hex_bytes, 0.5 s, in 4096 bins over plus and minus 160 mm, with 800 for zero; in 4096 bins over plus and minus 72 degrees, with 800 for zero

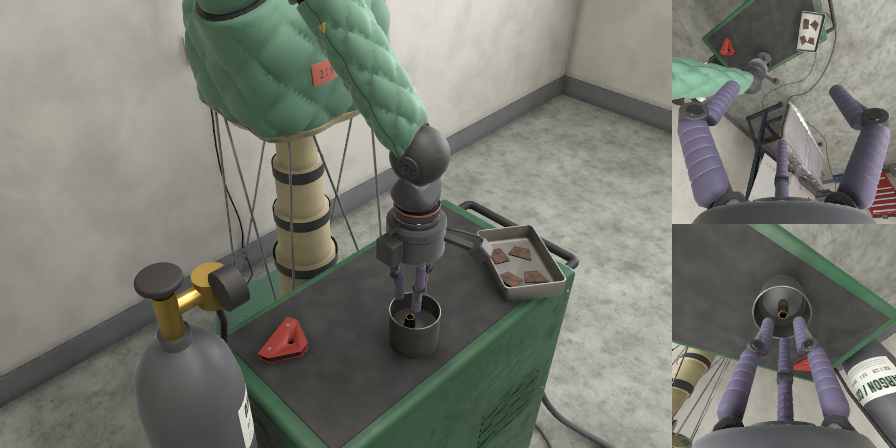R 91 662 676, 0 100 -1, 19 -1 -98, 27. L 181 167 785, 0 100 0, 75 0 66, 102. Camera 1510, -2 61 79, 100 4 0

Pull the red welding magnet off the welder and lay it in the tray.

42F765731803804869678800800800800800800001
